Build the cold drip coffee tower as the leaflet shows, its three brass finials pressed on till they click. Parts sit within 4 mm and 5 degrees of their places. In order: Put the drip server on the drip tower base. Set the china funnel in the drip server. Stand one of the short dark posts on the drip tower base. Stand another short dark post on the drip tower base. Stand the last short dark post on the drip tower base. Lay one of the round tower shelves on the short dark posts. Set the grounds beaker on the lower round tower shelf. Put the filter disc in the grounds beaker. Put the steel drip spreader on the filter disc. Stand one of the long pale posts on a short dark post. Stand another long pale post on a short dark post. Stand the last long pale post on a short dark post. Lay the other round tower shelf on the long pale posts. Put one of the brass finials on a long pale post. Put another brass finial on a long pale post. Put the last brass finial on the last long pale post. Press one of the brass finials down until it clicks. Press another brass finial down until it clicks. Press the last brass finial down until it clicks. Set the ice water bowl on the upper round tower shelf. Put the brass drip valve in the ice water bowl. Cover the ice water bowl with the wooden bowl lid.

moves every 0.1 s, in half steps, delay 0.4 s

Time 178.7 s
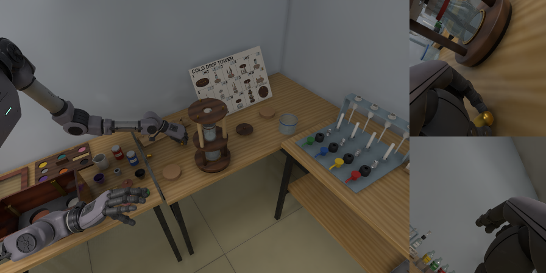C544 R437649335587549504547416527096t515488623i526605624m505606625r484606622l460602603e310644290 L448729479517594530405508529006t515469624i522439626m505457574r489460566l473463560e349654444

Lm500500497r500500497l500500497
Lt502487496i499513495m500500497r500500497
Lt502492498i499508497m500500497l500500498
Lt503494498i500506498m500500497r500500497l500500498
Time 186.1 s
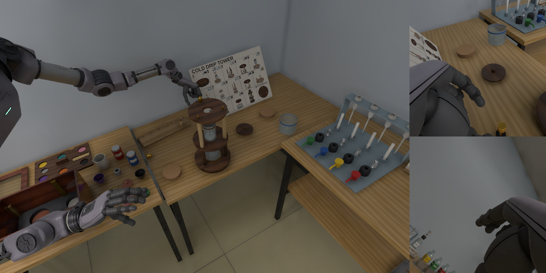C544 R437649335587549504547416527096t515488623i526605624m505606625r484606622l460602603e310644290 L466687507506590457407490466023t514479624i523427625m505456574r489460566l473463560e375629473

L446556527530500505500
L461542520523500503500
L480522510513500501500
L493510503504500500500
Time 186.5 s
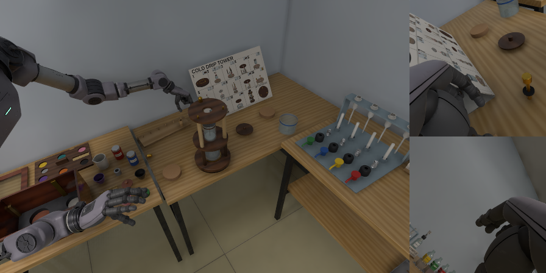C544 R437649335587549504547416527096t515488623i526605624m505606625r484606622l460602603e310644290 L452703516503599483407496464023t514479624i523427625m505456574r489460566l473463560e362637472

hold
hold
L500522500
L499544498
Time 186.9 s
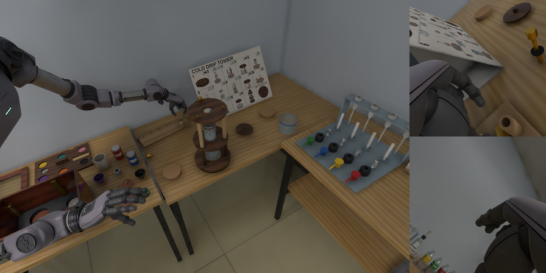C544 R437649335587549504547416527096t515488623i526605624m505606625r484606622l460602603e310644290 L443712521500600500407500463023t514479624i523427625m505456574r489460566l473463560e356641469

L501552497
L500548500
L501538502
L500528500
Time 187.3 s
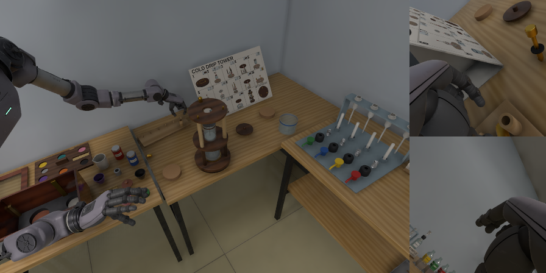C544 R437649335587549504547416527096t515488623i526605624m505606625r484606622l460602603e310644290 L443714521500600500407500463023t514479624i523427625m505456574r489460566l473463560e357641469

L500514500
hold
hold
L500500500t501499500i500501500
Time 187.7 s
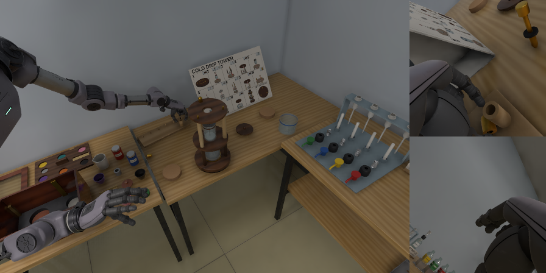C544 R437649335587549504547416527096t515488623i526605624m505606625r484606622l460602603e310644290 L443724521500600500407500463023t514479624i523427625m505456574r489460566l473463560e365640466

Lt501496500i500504500
Lt500492500i499508500
Lt500490500i499510500
Lt500490500i499511500
Lt501500500i500502500
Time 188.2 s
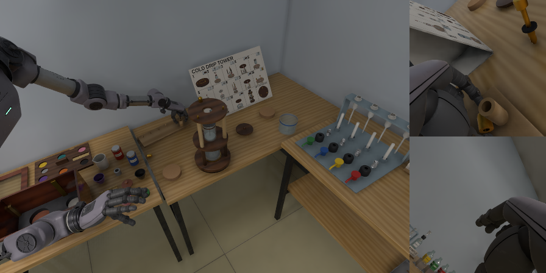C544 R437649335587549504547416527096t515488623i526605624m505606625r484606622l460602603e310644290 L443726521500600500407500463022t515479624i523428625m505456574r489460566l473463560e367639466

Lt501497499i500505498m500500498r500500498l500499498
Lt501492497i499509496m500500497r500500497l500500497
Lt501490497m500500497r500500497
Lt501489497i499510497m500500497r500500497l500500498
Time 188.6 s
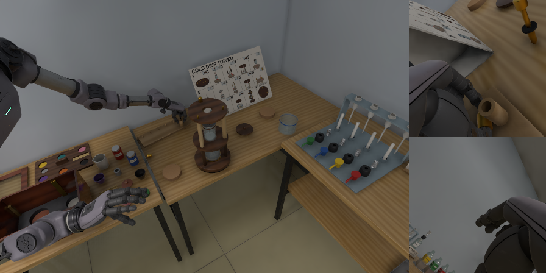C544 R437649335587549504547416527096t515488623i526605624m505606625r484606622l460602603e310644290 L443726521500600500407500463009t515471624i522437626m505456574r489460566l473463560e367639466

Lm500500497r500500497l500500498
Lt502490498m500500497r500500497l500500498
Lm500500497r500500497l500500498
L500494500
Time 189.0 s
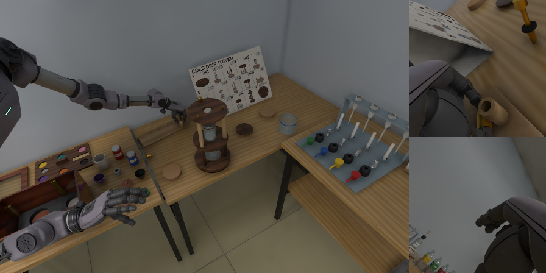C544 R437649335587549504547416527096t515488623i526605624m505606625r484606622l460602603e310644290 L443726521500600500407500463008t514470624i522438625m505456571r489460563l473463557e367639466

L500466500m500500497r500499497l500499498
L499436498500498500500
L495424489500488500500m500500497l500499498
L494430474500478500500m500499498r500499499
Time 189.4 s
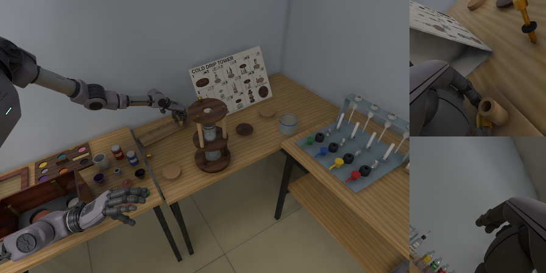C544 R437649335587549504547416527096t515488623i526605624m505606625r484606622l460602603e310644290 L443726521500600500407500463008t514470624i522437625m505456567r489460559l473462554e367639466

L493446462498470501500
L491460458498466501500m500499499r500498499l500499499
L490468459500464500500
L490470459500462500500
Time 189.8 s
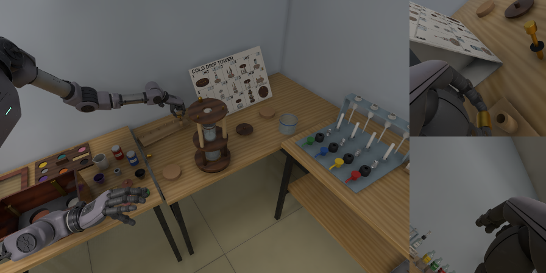C544 R437649335587549504547416527096t515488623i526605624m505606625r484606622l460602603e310644290 L442713519500600500409500458008t514470624i522437625m505456564r488459557l473461552e356643467

L491474458500462500500
L491480458500464500500
L491486458500464500500
L490492461500464500500
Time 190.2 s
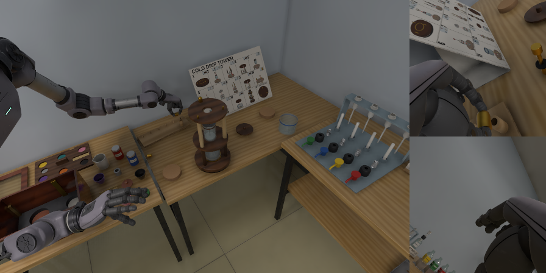C544 R437649335587549504547416527096t515488623i526605624m505606625r484606622l460602603e310644290 L440704511500600500423500436009t514470624i522437625m505455563r488457556l472460551e348647463

L491500458500464500500
L491506458500464500500
L491514458498464501500
L491520458498464501500
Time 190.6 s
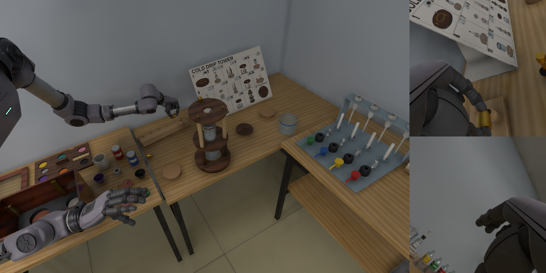C544 R437649335587549504547416527096t515488623i526605624m505606625r484606622l460602603e310644290 L438700502500600500443500418009t514470624i522437625m505455563r488457556l472460551e347651454

L491528458501462502500
L490532459501464502500
L490536459500464500500
L490542461500464500500
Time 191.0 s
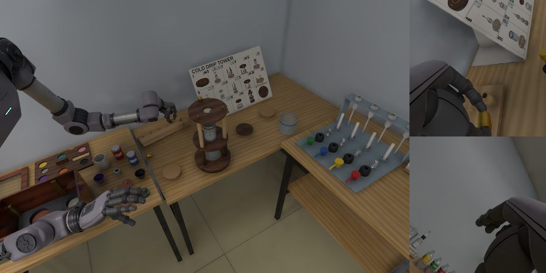C544 R437649335587549504547416527096t515488623i526605624m505606625r484606622l460602603e310644290 L436701493501600500468500405009t514470624i522437625m505455563r488457556l472460551e350654444

L491558463500468500500
L493572466499472503500
L494572481498482501500
L498564494500494500500
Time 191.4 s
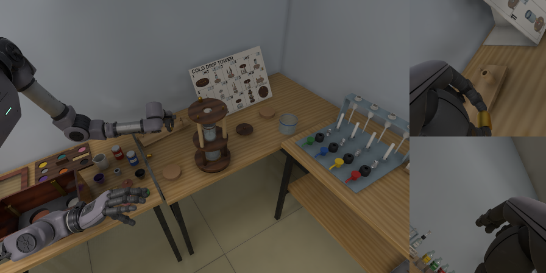C544 R437649335587549504547416527096t515488623i526605624m505606625r484606622l460602603e310644290 L434708484501600500495500400009t514470624i522437625m505455563r488457556l472460551e354654434

L498550501
L500532500
L502514499
hold
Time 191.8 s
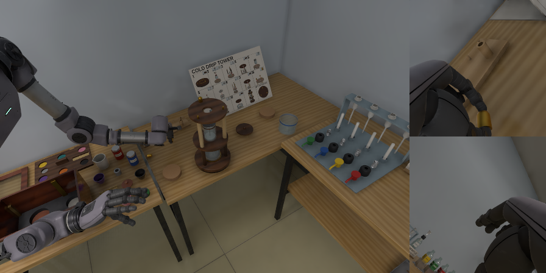C544 R437649335587549504547416527096t515488623i526605624m505606625r484606622l460602603e310644290 L433723478500600500512500401009t514470624i522437625m505455563r488457556l472460551e360653429

L498500501
hold
hold
hold
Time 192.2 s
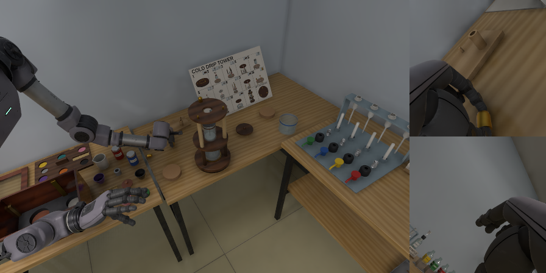C544 R437649335587549504547416527096t515488623i526605624m505606625r484606622l460602603e310644290 L433729478500600500512500401009t514470624i522437625m505455563r488457556l472460551e363652429

Lt502495499i500505499
Lt499500500i500501500
Lt500501500i500499500
hold
Lt500501500i500499500
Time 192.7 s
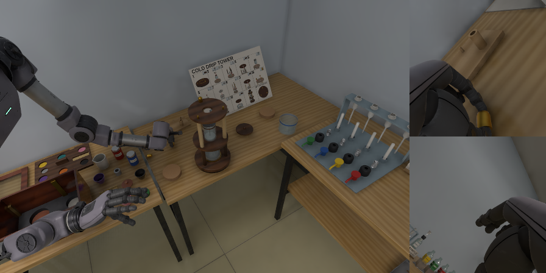C544 R437649335587549504547416527096t515488623i526605624m505606625r484606622l460602603e310644290 L433729478500600500511500401009t514470624i522437625m505455563r488457556l472460551e363652429

Lt500501500
Lt500505500i500495500m500500501
Lt501507500i501494500m500501505r500502504l500501504
Lm500501506r500501505
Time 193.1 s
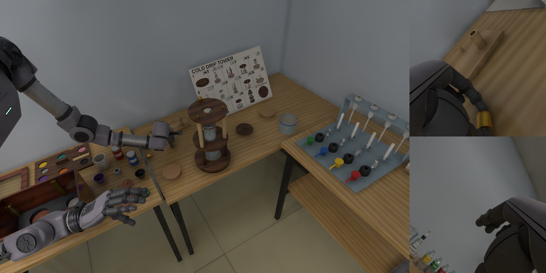C544 R437649335587549504547416527096t515488623i526605624m505606625r484606622l460602603e310644290 L433729478500600500511500401011t514471624i522436626m505455563r488457556l472460551e363652429

Li500497500m500500506r500501505l500501505
Lm500500506r500501505l500501504
Lm500501505r500501505l500501504
L501486502499502498500r500501504
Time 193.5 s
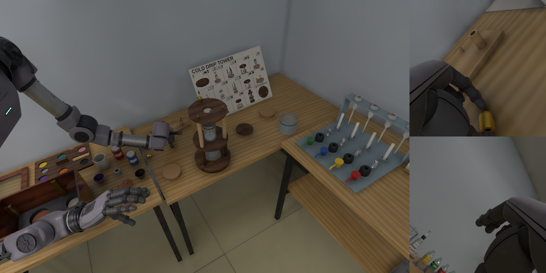C544 R437649335587549504547416527096t515488623i526605624m505606625r484606622l460602603e310644290 L433729478500600500511500401019t514477624i522430626m505456566r488458558l473461553e363652429

L501462502497508497500
L500456504494518496500t500499500i500502499m500500501r500501501
L500470506491528495500t501494500i500507499m500500499r500500499l500500499
L501486508491534493500t500500501i500501500m500500501r500500501l500500501
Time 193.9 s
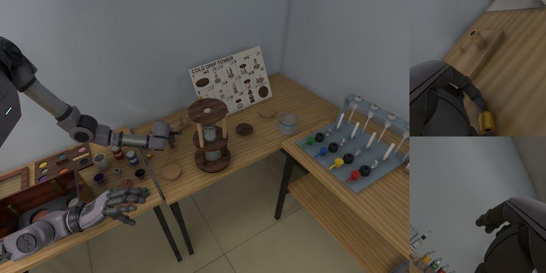C544 R437649335587549504547416527096t515488623i526605624m505606625r484606622l460602603e310644290 L433729478500600500511500401021t515479624i523429626m505456573r489459564l473462559e363652429

L501494508490536491500t500496500i500503500m500500499r500500499l500500499
L501496508489536489500t500502500i500497501m500500501r500500501l500500501
L501498508487536490500t500501500
L501498508488538492500
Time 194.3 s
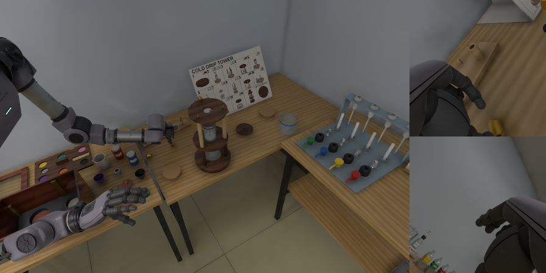C544 R437649335587549504547416527096t515488623i526605624m505606625r484606622l460602603e310644290 L433721479503600495496495400016t515476624i522433625m505457573r489460565l473462559e356654431

L502496510490538491500i500499500
L499496509490536491500
L501498508488536492500
L501498508488536492500
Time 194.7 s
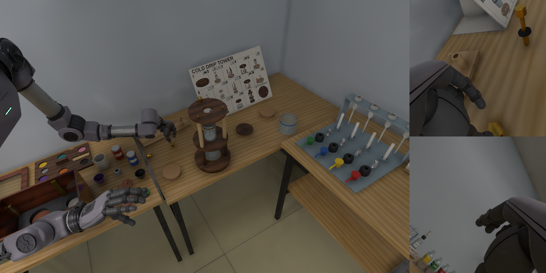C544 R437649335587549504547416527096t515488623i526605624m505606625r484606622l460602603e310644290 L434721480507599485468488406018t515477624i522430626m505457574r489460566l473462560e347656436

L502496510487536490500
L502496510487536490500
L502498510488536492500
L503498507490536491500
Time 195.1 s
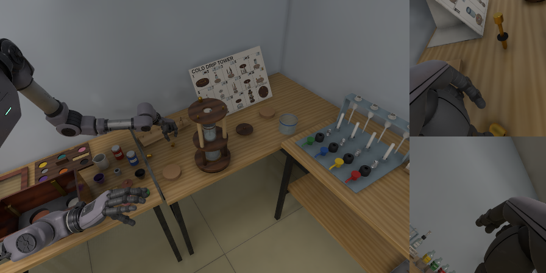C544 R437649335587549504547416527096t515488623i526605624m505606625r484606622l460602603e310644290 L434720482507597475443484419019t515477625i523430626m505457574r489460566l473462560e341655444

L503498507490536491500
L501498508488538492500
L502496510488536492500
L504496509488538492500
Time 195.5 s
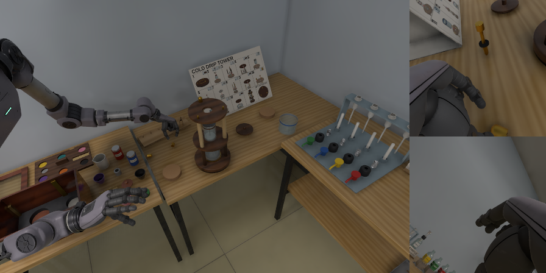C544 R437649335587549504547416527096t515488623i526605624m505606625r484606622l460602603e310644290 L434720483506594466423482439019t515477625i523430626m505457574r489460566l473462560e339652453

L503498507488536492500
L503498507488534492500
L503498507491532493500
L504496505493526494500
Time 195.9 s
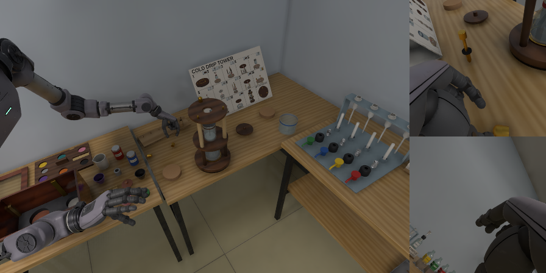C544 R437649335587549504547416527096t515488623i526605624m505606625r484606622l460602603e310644290 L435719485501591457408484463019t515477625i523430626m505457574r489460566l473462560e341648462

hold
hold
L497502499
hold
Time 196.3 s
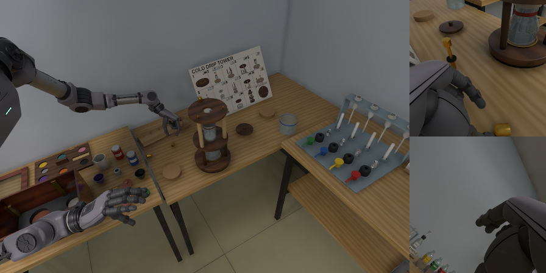C544 R437649335587549504547416527096t515488623i526605624m505606625r484606622l460602603e310644290 L435718486495587451401487488019t515477625i523430626m505457574r489460566l473462560e348643469

hold
L497520488498498501500
L496538476
L497546471499498498500
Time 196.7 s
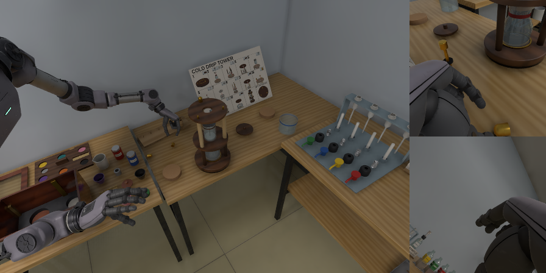C544 R437649335587549504547416527096t515488623i526605624m505606625r484606622l460602603e310644290 L435718486494587451401488491019t515477625i523430626m505457574r489460566l473462560e351642470

L497542473
L497534482
L498524486
L499514492
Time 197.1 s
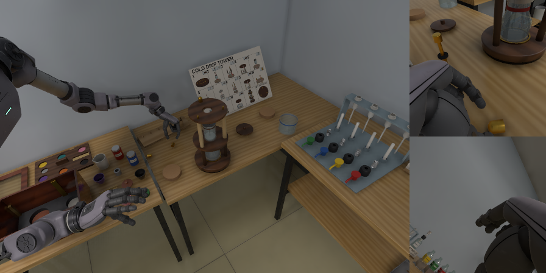C544 R437649335587549504547416527096t515488623i526605624m505606625r484606622l460602603e310644290 L435723483494586450401488491019t515477625i523430626m505457574r489460566l473462560e352643468

hold
hold
Lt500497500i500502500
Lt500494500i499505500
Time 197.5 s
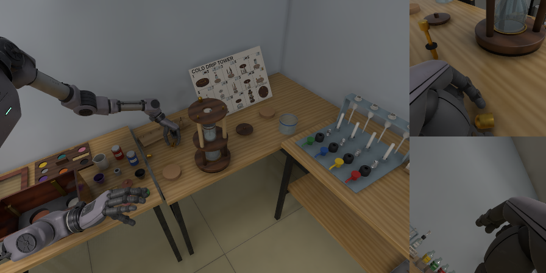C544 R437649335587549504547416527096t515488623i526605624m505606625r484606622l460602603e310644290 L434730479495586450401488490019t515477625i523430626m505457574r489460566l473462560e354645464

hold
Lt500495500i499506500
Lt500495500i499506500
Lt500496500i499506500
Lt500495500i499507500
Lt500497500
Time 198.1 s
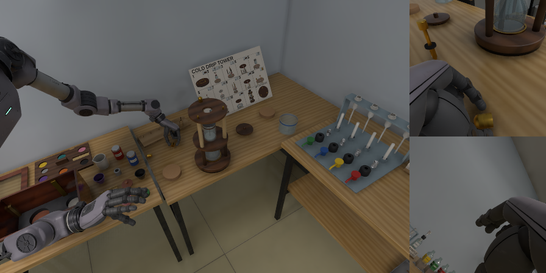C544 R437649335587549504547416527096t515488623i526605624m505606625r484606622l460602603e310644290 L435730479495587450401489490012t515473625i522434626m505457574r489460566l473462560e355645464

Lt500494498i499508497m500500499r500500499l500500499
Lt501487495i499513494m500500497r500500497l500500497
Lt502482493i498517492
Lt503484495i499515494m500500497r500500497l500500497
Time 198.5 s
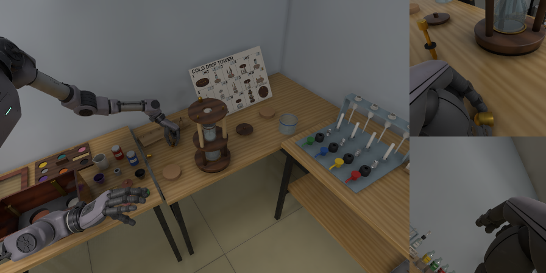C544 R437649335587549504547416527096t515488623i526605624m505606625r484606622l460602603e310644290 L435730479495586450401489490006t515468625i522439627m505457574r489460566l473462560e354645464

Lt503483495i499516494m500500497r500500497l500500498
Lm500500497l500500498
Lm500500497r500500497l500500498
L502496499t503479492i498520491m500500497l500500498
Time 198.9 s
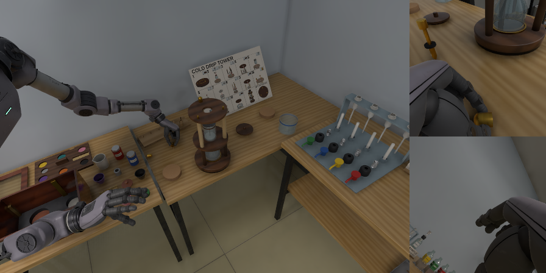C544 R437649335587549504547416527096t515488623i526605624m505606625r484606622l460602603e310644290 L434730479495586450401488490003t514467624i521441625m505457572r489460564l473462557e354645464

L504468498503502497500t505469486i498530484m500500497r500499497l500499498
L508438494508506492500m500500497l500499498
L511428485514512488500t506478492i498522490m500500497r500499497l500499498
L516432476520516481500t508479492i498523489m500499498r500499498
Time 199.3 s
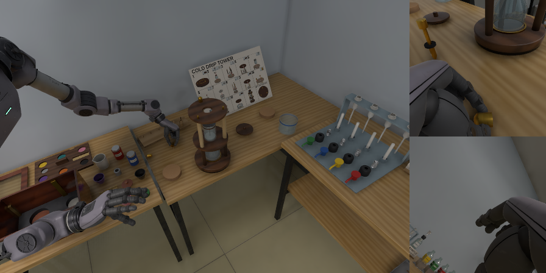C544 R437649335587549504547416527096t515488623i526605624m505606625r484606622l460602603e310644290 L434730479495586450401488490003t514467624i521441626m505457568r489460560l473462555e354645464

L521440472521518476500t510476490i498526487l500499499
L521442472522520476500t510472487i498529484m500499499r500499499
L519442473523520477500t509468485i497532482l500499499
L519440473523520477500t509467484i498534480
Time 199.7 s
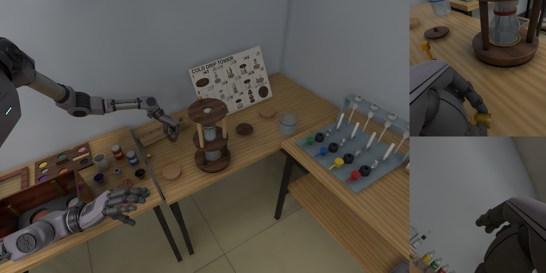C544 R437649335587549504547416527096t515488623i526605624m505606625r484606622l460602603e310644290 L436720478497590456400494494001t511465623i521441626m505456564r488459557l473461552e346646465

L520436470521520476500
L522432469521520476500
L523428467521520478500
L524424464523520477500
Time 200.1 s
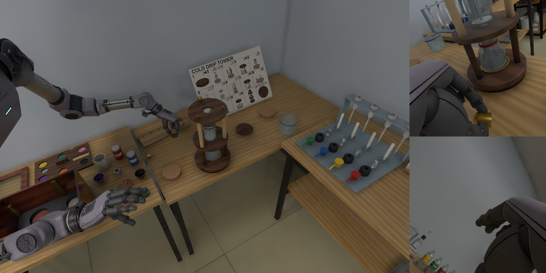C544 R437649335587549504547416527096t515488623i526605624m505606625r484606622l460602603e310644290 L440707472507596472401510509002t512465623i521441625m505455563r488457555l472460551e338648463

L523420462523520477500
L523418462521520478500
L523424467518518480500t511468484
L521428467517516482500
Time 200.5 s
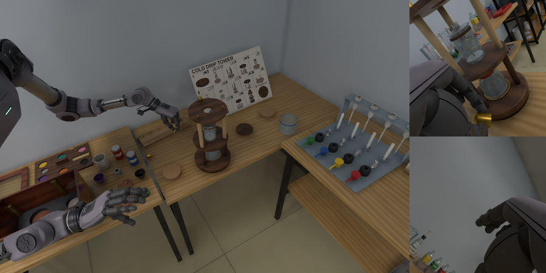C544 R437649335587549504547416527096t515488623i526605624m505606625r484606622l460602603e310644290 L445693466521597486406524526002t511465623i521441625m505455563r488457555l472460550e335649461

L522426465518518482500
L526424463519520479500
L528428463521520478500
L528432463523520477500
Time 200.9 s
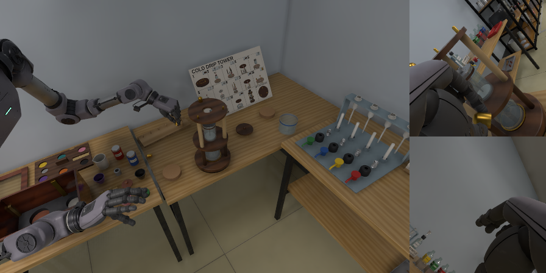C544 R437649335587549504547416527096t515488623i526605624m505606625r484606622l460602603e310644290 L451676459535594498416532543002t512465623i521441625m505455563r488457555l472460550e336650458

L529442464521520478500t511470486i498531482
L529450466521520478500t511478491i498524488m500499499r500499500l500499500
L532460467523520477500t510483494i499519492
L533472469523520477500t507483494
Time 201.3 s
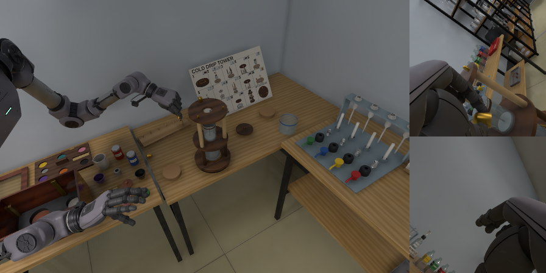C544 R437649335587549504547416527096t515488623i526605624m505606625r484606622l460602603e310644290 L457660452548587506428536559002t512465623i521441625m505455563r488457555l472460550e342652453

L532482472521520478500t503482494
L531486474521520476500t501478492i498522490m500501501
L531490474521520476500t502474490i498525488r500501500
L532494474521518478500t504471488i498528486
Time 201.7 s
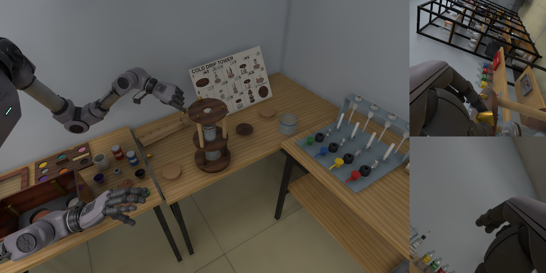C544 R437649335587549504547416527096t515488623i526605624m505606625r484606622l460602603e310644290 L464648445563577512444535575004t518467624i522441625m505454562r488456555l472459550e350653445

L533494476523518477500t503478492i498521490
L528494480520516481500t504484494i499516493m500500499
L515496489511510489500
L505498496
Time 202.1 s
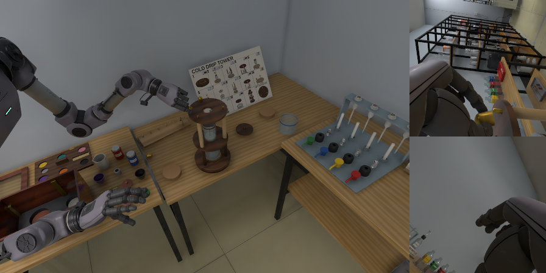C544 R437649335587549504547416527096t515488623i526605624m505606625r484606622l460602603e310644290 L471645439577563513461530587004t517467624i521441625m505455562r488457555l472459550e356653439

Lt502483495m500500501
L499500498500500500500
L500500500
L500502500499500498500
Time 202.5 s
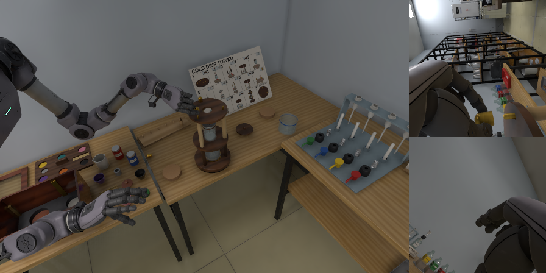C544 R437649335587549504547416527096t515488623i526605624m505606625r484606622l460602603e310644290 L477643435586550512475521594004t517467624i522441625m505455562r488457555l472459550e360653436

L496514502495500493500
L494526502490500491500
L494526502492500492500
L498520501
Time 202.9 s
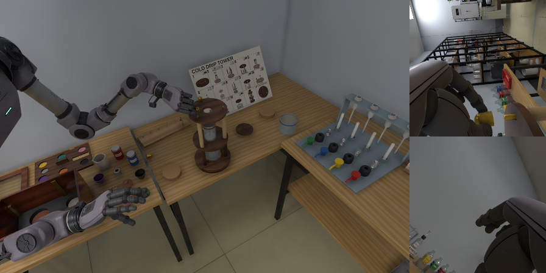C544 R437649335587549504547416527096t515488623i526605624m505606625r484606622l460602603e310644290 L477643435586550511475521595004t516467624i521441625m505455563r488457555l472459550e360653435

L500510500
hold
hold
hold
